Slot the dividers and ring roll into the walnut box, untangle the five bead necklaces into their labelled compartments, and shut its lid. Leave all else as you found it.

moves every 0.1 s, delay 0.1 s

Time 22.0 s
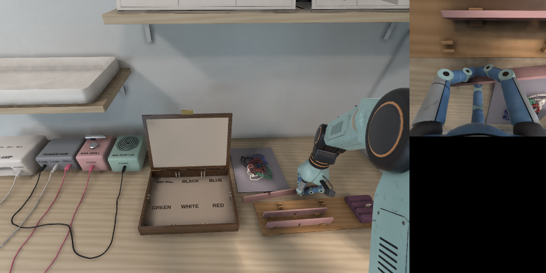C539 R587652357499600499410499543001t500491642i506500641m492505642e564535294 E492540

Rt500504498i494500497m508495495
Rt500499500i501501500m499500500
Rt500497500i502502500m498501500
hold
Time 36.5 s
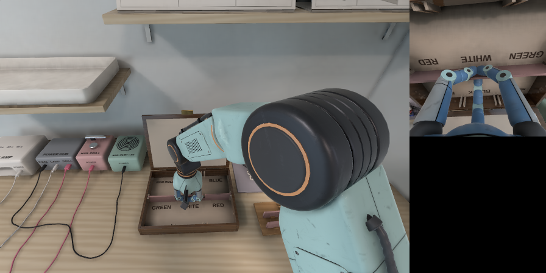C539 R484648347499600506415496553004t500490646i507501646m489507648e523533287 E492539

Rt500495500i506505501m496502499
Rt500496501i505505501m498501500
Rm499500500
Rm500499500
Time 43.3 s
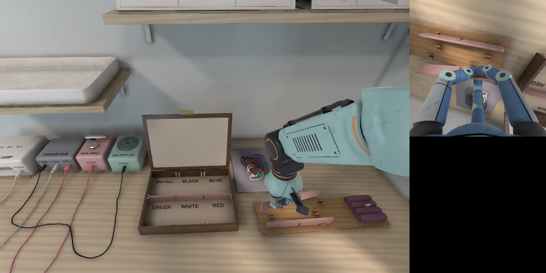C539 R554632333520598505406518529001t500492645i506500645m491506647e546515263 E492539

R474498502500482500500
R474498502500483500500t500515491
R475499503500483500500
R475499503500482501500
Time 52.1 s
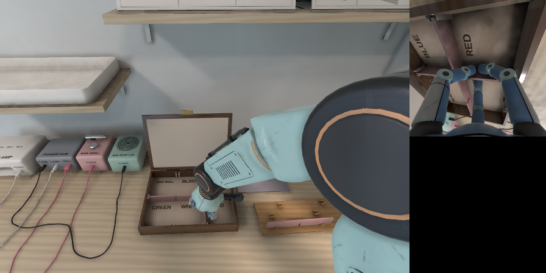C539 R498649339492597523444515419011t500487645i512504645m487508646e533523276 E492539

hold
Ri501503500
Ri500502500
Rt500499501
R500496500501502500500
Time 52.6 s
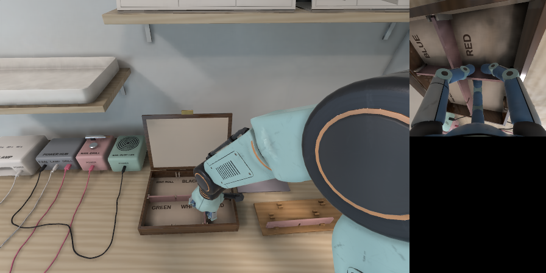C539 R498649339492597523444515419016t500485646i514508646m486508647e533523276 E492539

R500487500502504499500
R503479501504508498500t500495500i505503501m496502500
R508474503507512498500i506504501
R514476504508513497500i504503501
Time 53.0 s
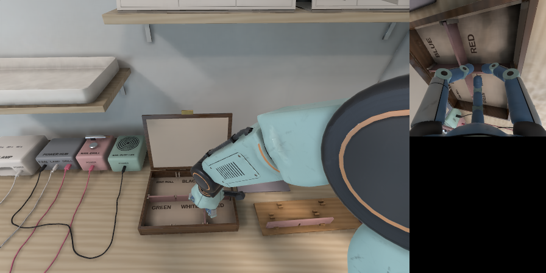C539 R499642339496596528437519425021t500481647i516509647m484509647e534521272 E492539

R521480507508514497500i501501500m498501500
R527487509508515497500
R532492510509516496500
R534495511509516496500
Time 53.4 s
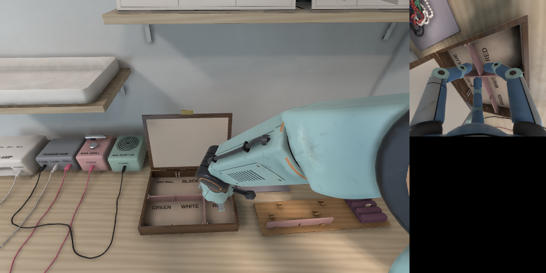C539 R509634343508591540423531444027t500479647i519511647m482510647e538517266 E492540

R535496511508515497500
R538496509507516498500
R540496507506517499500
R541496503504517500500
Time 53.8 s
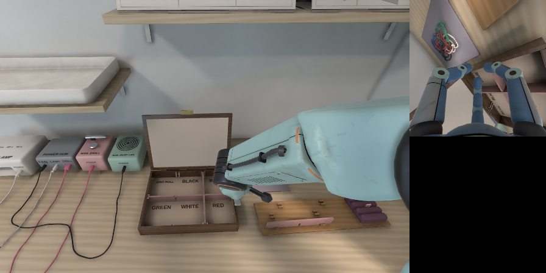C539 R526632347521586546414538467027t500479647i519511647m481511647e540516265 E492540

R543497499501517502500
R542497495499517505500
R540497491497516507500
R538498487495514509500
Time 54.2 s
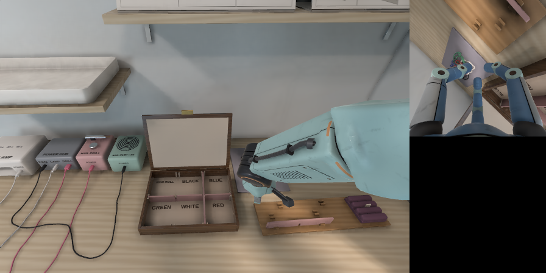C539 R544631346527587541406533491027t500479647i519511647m481511647e544515262 E492540

R536499485493512510500
R534500483492512511500
R532500483492511511500
R532499483492511511500
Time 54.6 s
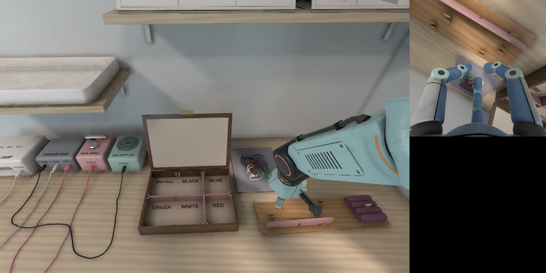C539 R560631339519594527402518506027t500479647i519511647m481511647e547514258 E492540

R532499483492511512500
R531500483492511512500
R530501483492510512500
R526503485492510511500
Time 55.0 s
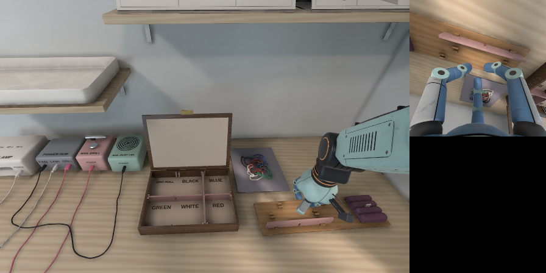C539 R573631330504599514402501521027t500479647i519511647m481511647e549514258 E492539

R521505489492511511500
R515507493492510511500
R509508496493509510500
R505508498495507508500
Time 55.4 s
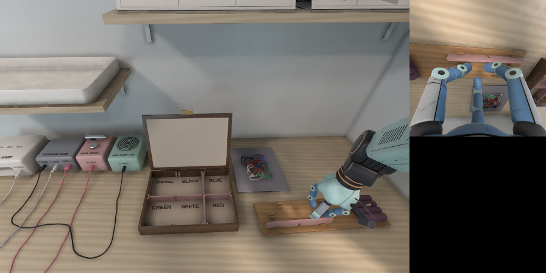C539 R581633326488599503408487536027t500479647i519511647m481511647e555516265 E492539

R502506499496505505500
R501505500497503503500
R501503500499502502500
R500501500500501501500
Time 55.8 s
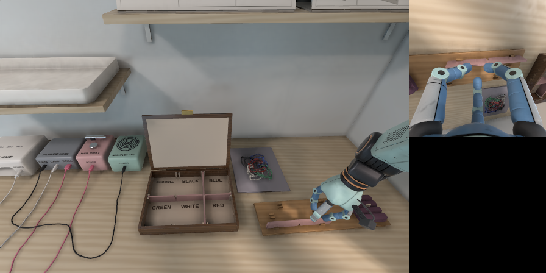C539 R581636325480598499412483543027t500479647i519511647m481511647e559519270 E492539

hold
R500501500
hold
hold
hold
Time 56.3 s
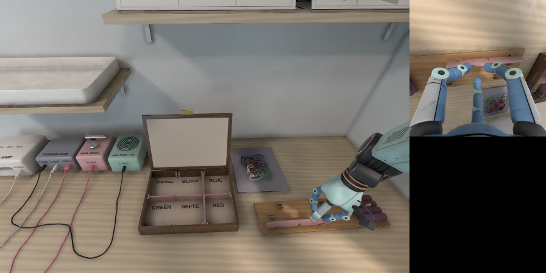C539 R581636325480598499412482544027t500479647i519511647m481511647e559519271 E492540

R500510501499500500500
R501520502
R501523502
R500520500
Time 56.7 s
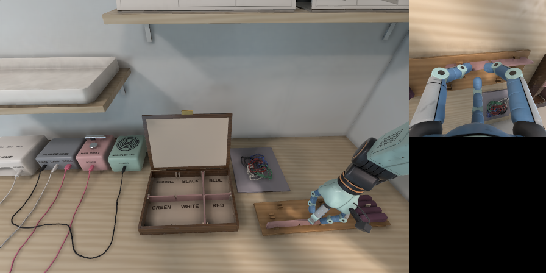C539 R582642326479598498412482544027t500479647i519511647m481511647e561520274 E492539

R500514499500500500500
R500509500
hold
hold
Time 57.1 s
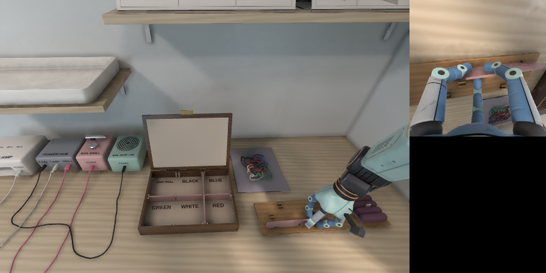C539 R582647326479598498412482544027t500479647i519511647m481511647e563523278 E492539

Rt500506500i495497500m505498500
hold
Rt500506500i495497500m505497500
Rt500506500i495497500m505497500
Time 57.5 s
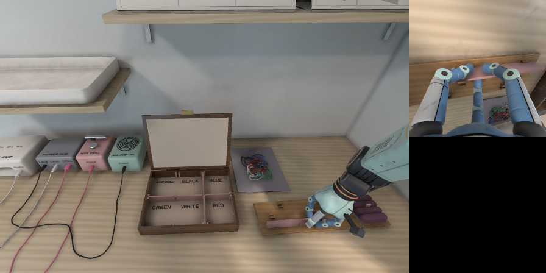C539 R582647326479598498412482544018t500484647i515509647m485509647e563523278 E492539

Rt500506500i495497500m505497500
Rt500506500i495497500m505497500
Rt500507499i494497499m505497499
Rt500508499i499500499m501499499
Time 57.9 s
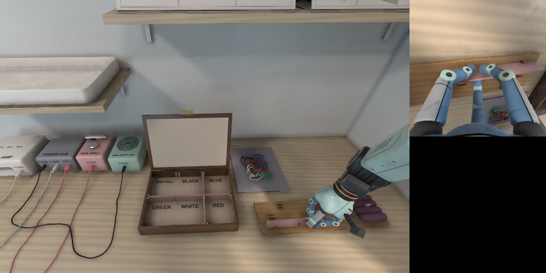C539 R582647326479598498412482544008t500488648i510506648m489506648e563523278 E492539

Rt500508496i492496496m508495496
Rt500517489i481489486m520488486
Rt500524483i472484477m531482475
hold
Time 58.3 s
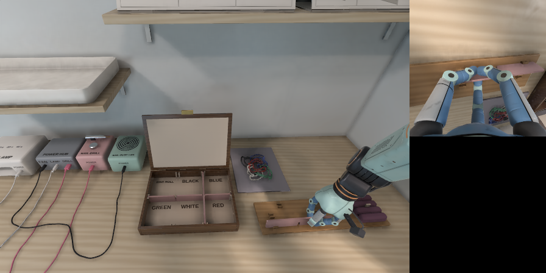C539 R582647326479598498412482544001t500493646i506502645m490506647e563523278 E492539

Rt500517489i480490485m524486482
R500500500t500519487i478489482m527484479
Rt500522485i475487479m529483476
Rt500524483i473486476m532481473
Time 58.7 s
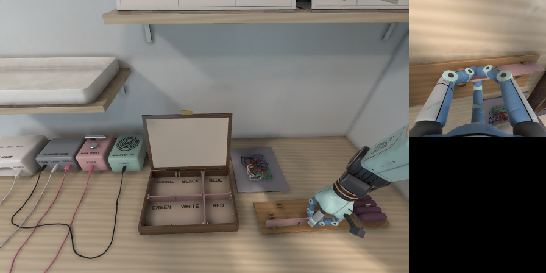C539 R582647326479598498412482544000t500493646i505502644m490506647e563523278 E492539

Rt500519488i478489483m526484480
R500498500t500520486i477488481m528483478
R500490500t500523484i474486478m530482474
R499479501t500518489i480490485m525485482
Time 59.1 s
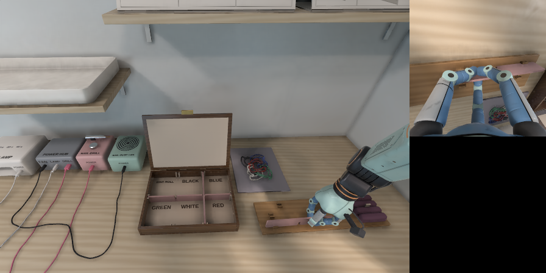C539 R582647326479598498412482544000t500493646i505502644m490506647e563523277 E492539

R493467502500502500500t500517490i481490486m524486483
R486462504500506500500
R472474507500511500500t500518488i479490484m525484481
R460489510500516500500t500521486i476488481m527483478
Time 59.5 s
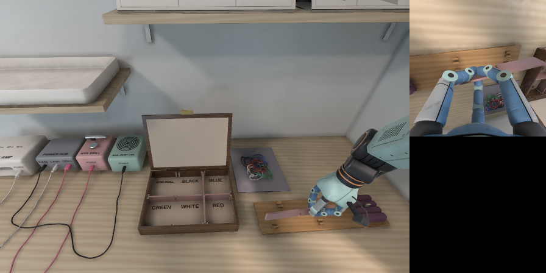C539 R577633327480598500415483550000t500493646i506501644m491507647e558518270 E492540

R455497512500518501500t500523484i474487478m530481475
R454498512500519501500t500524483i472486476m531481473
R454498511500519500500
R454498511500518500500
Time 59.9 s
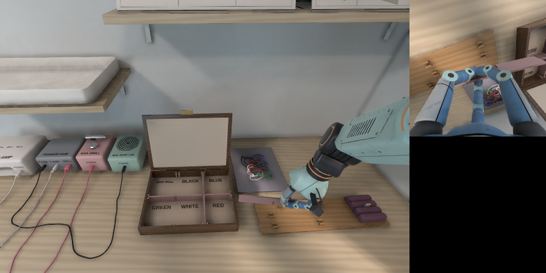C539 R558631332481598505432483571000t500493646i506501644m491507646e552516265 E492540

R453499511501518501500
R454499510501518501500
R455499508500518501500
R455499507500519501500
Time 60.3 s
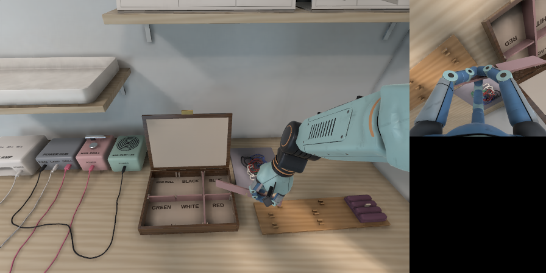C539 R537630337483598510454483587000t500493646i506501644m491507646e548515263 E492540

R455500506501519501500
R455501505501518501500
R456501503501518501500
R456501502500519501500
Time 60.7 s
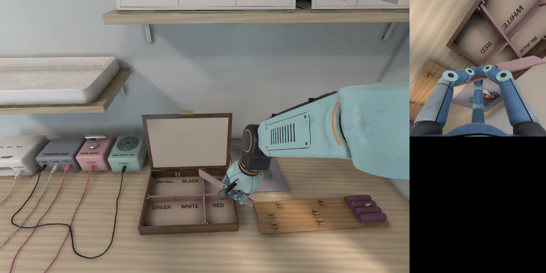C539 R518630339487598515480483596000t500493646i506501644m491507646e544516264 E492539

R457501500500519501500
R457501500501518501500
R457502499501518501500
R456502498500519500500t500519488i478489484m525484481
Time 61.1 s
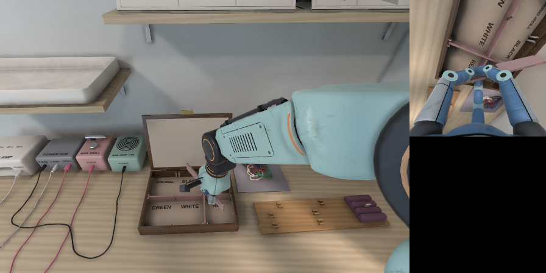C539 R499631340491598519508482598000t500493646i506501644m491507646e539517267 E492540

R457502498500519500500i477489483m525483480
R458502498500518501500t500521486i475488480m528482477
R461502497500517501500t500524483i472486476m530480473
R467503498500514501500
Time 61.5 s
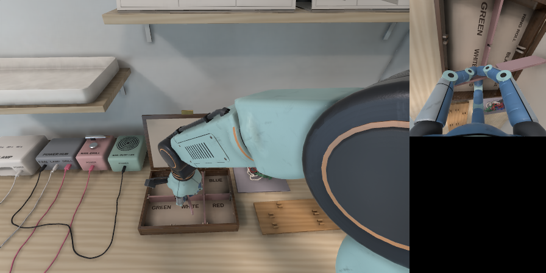C539 R480632339497598520534482592000t500493646i506501644m491507646e530521272 E492539

R476506499500510501500
R485508499501507500500t500522486i475488480m528482477
R493509500t500517490i480491486m522485484
R498507500500501501500m522485483
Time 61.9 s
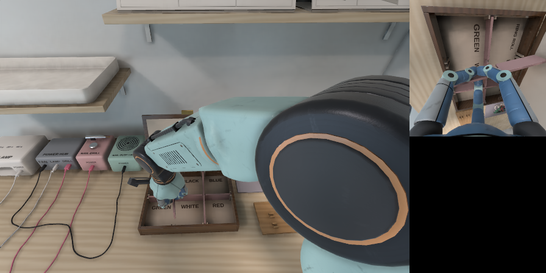C539 R471634338500598521547481586000t500493646i506501644m491507646e523525275 E492540

R500504500t500517489
Rm523485483
hold
hold
hold
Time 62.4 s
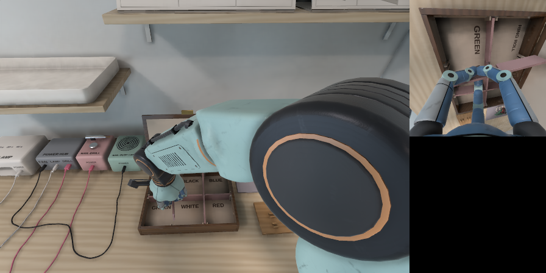C539 R471636338499598521548482586000t500493646i506501644m491507646e522526276 E492539

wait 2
R500502499499503500500
R501503499499506499500
R501504499499507499500
R501504499499506500500
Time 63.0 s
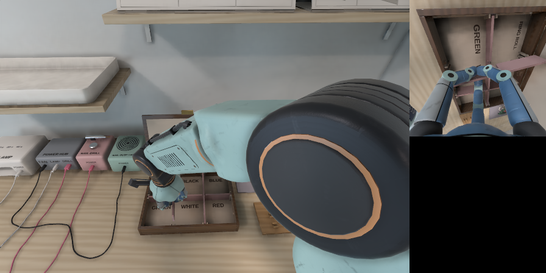C539 R471637338501598520552483583000t500493646i506501644m491507646e522526276 E492540

R501503499499505500500
R500502499
R500503499
R500504500499501500500
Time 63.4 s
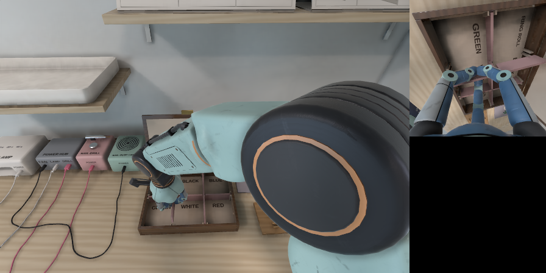C539 R471638338502598518557484580000t500493646i506501644m491507646e521527277 E492540

R500504501
R500503501499500500500
hold
R500502501499500500500
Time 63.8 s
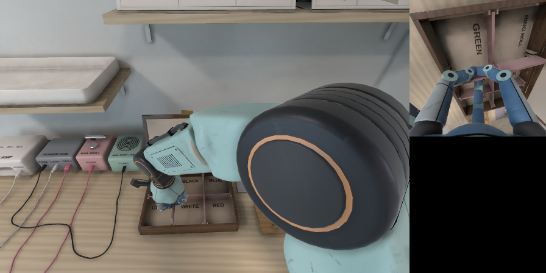C539 R471640338502599517558485580000t500493646i506501644m491507646e520528278 E492539

R500502502
R500501503
R500501502501500500500t500519488i479490484m524485481
R500503501503500500500t500521486i476489481m527484478
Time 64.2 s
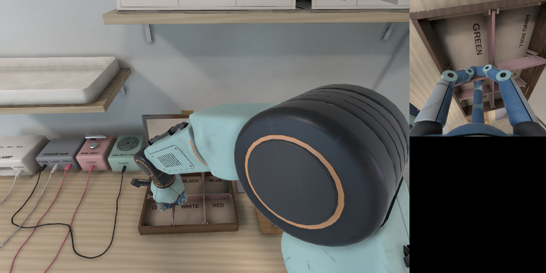C539 R471640338503599516558485580000t500492646i506500644m491506646e520528279 E492539

R500504500t500524484i474488478m530482475
R500503500502500500500t500525483i472487477m531482474
R501502500502499500500
R501501500
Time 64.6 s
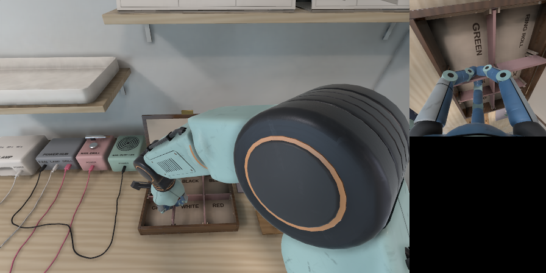C539 R472642338503598519558483580000t500493646i506500644m491506646e520528278 E492540

R499501500
R498502500500502500500
R499502501500501500500t500522485i475489480m528483477
R501501501500499500500t500517489i480492486m522486483
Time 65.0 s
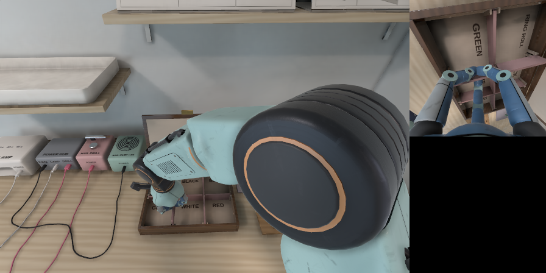C539 R471642338503598520558482579000t500493646i506500644m492506646e520528278 E492540

R501501501t500519488i479491484m524485482
R500502500t500521486i476489481m527484478
Rt500524484i474488478m529482475
Rt500522485i475489480m528483477
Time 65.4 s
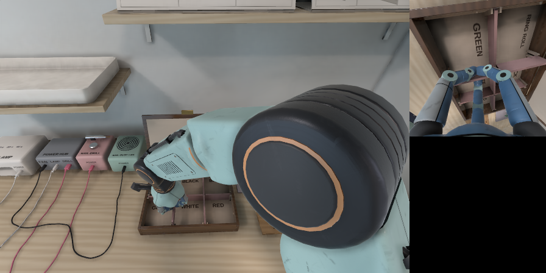C539 R471643338503598520558482580000t500492646i506500644m491506646e519528279 E492539

Rt500518489i480492486m522486483
hold
R500500501
hold
Rt500519488i479491485m524485482
Rt500521486i476489481m527484478
Rt500525483i472487477m531482474
R500500500499500500500
R500502499498500500500
R500505499498500500500t500522485i475489480m528483477
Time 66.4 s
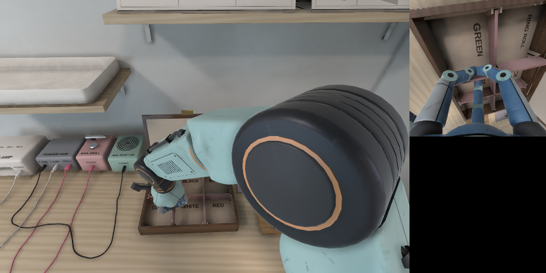C539 R471643338503598519558483580000t500493646i506500644m492506646e519528279 E492539

R500507500t500517489i480492486m522485483
R500508500
R500508500
R501508500
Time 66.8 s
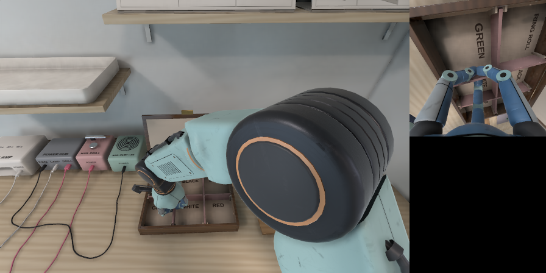C539 R471646338503598518558484580000t500492646i506500644m491506646e518530280 E492539

R501507500
R500506500501500500500
R500505500t500520487i477490483m525484480
Rt500518489i480492486m523486483
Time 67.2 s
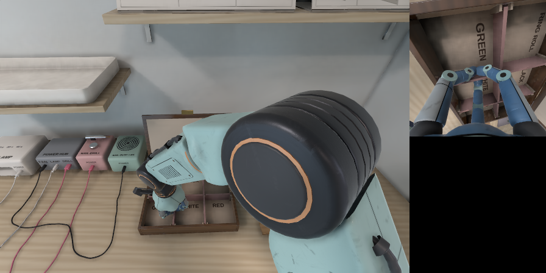C539 R471649338503598519558483580000t500492646i506500644m491506646e517531281 E492539

Rt500519488i479491484m524485482
Rt500521486i476489481m527483478
Rt500523484i474488478m529482475
Rt500524483i472487477m530481474
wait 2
Rt500513493i485493490m517490489
Rt500500501i499500500m501500500
Rt500498500i502501500m498501500
Rt500496499i503502500m497502500
Rt500495499i505504500m495502499
Rt500495500i505506502m495502500
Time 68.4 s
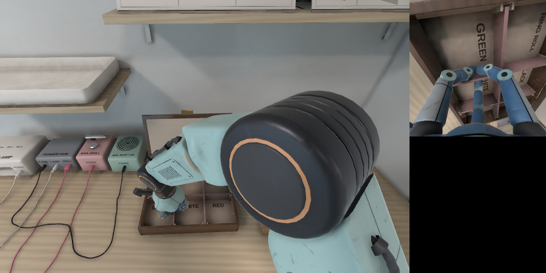C539 R471649338503598519558483580006t500489646i508501644m489508647e517531281 E492539

Ri506507502m497500500
Rt500498500i503505501
Rt500499500i502503501
Rm501500500
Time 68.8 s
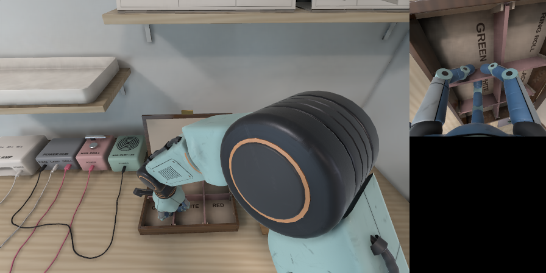C539 R471649338503598519558483580017t500484646i514507646m485509646e517531281 E492539

hold
Ri499500500
Ri499500500
R501495500501500500500
R502485500
R509476497504500500500
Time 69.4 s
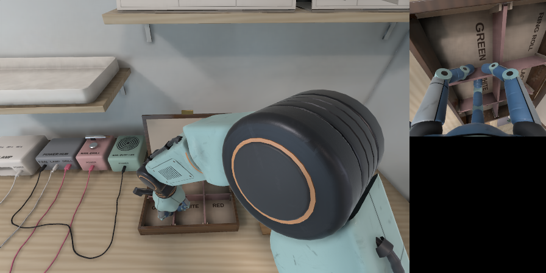C539 R472647338503598519557483580017t500484646i515508647m486509646e518531281 E492540

R520469494509500501500
R528468491512500501500
R530472490513500501500
R525480492512500500500
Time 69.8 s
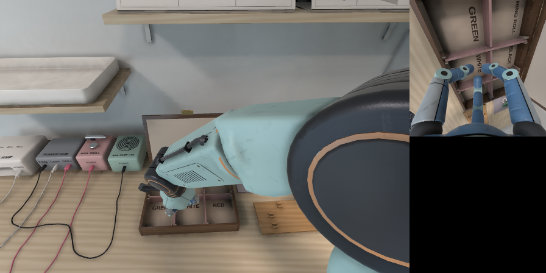C539 R481635335501594533558472577017t500483647i515508647m486509646e527522271 E492539

R518486494509500500500
R512491497506500500500
R508494498503500500500
R504497499502500500500
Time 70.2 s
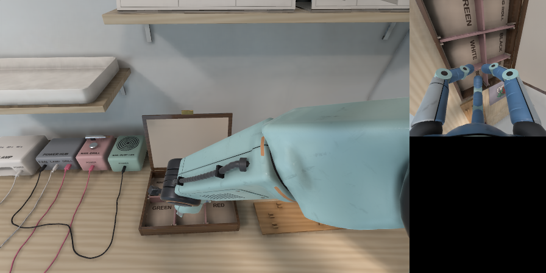C539 R488629333500589545558463573017t500484646i514508647m486509646e536516262 E492539

R502499499
hold
R500500500
hold
Rt500497501i503501501m497501501
Rt500481505i516509505m483509505
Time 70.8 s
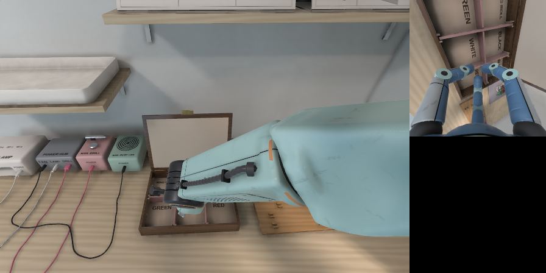C539 R489628333500589546558463573017t500484646i514508647m486509646e537515261 E492539

Rt500458506i536521506m463521506
Rt500445501i548528500m453527501
Rt500455495i541524495m459524495
hold
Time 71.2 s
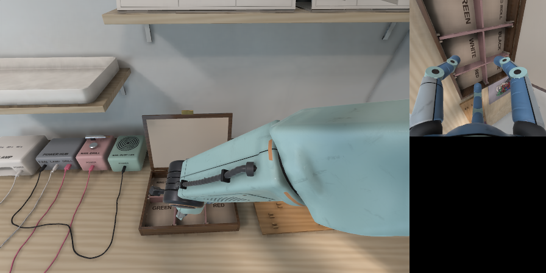C539 R489628333500589546558463573093t500444653i546527653m454527653e537515261 E492539

Rt500490496
hold
hold
hold
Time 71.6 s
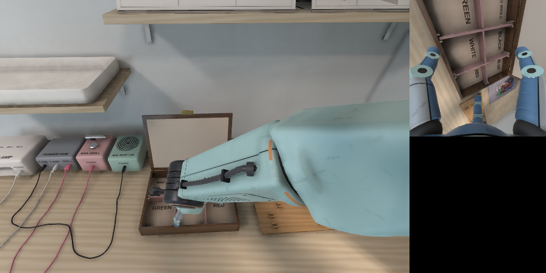C539 R489628333500589546558463573142t500419647i570541647m430541647e537515261 E492539

R509501505499501499500t500513500i490494499m510494500
R520503510498502497500
R532505515496504496500t500511499i492495499m509495499
R541506519495505496500t500506499i491495499m508495499
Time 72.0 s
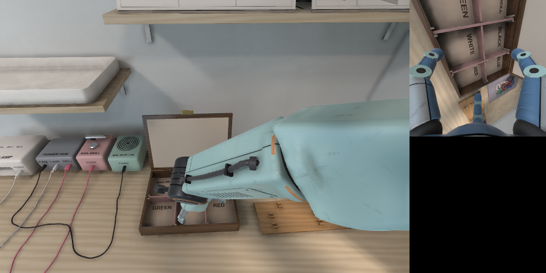C539 R493629335503590544558463572127t500429647i562536647m438536647e537515261 E492539

R546507521495505495500t500505500i490494500m509494500
R547507520495506495500t500505500i489494500m510494500
R549507518495506495500t500506500i489494500m511494500
R551506516495506496500t500507500i489494500m510494500
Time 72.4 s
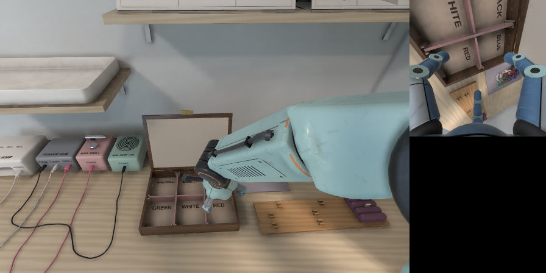C539 R513632343512592536561465571106t500436647i551530647m448530647e539517265 E492539

R551505514494505497500t500508500i489494500m510494500
R552504512494505497500t500508500i490494495m510494496
R552504510495505498500t500509500i490494491m510494493
R553503508495505499500t500509500i489493487m512493487
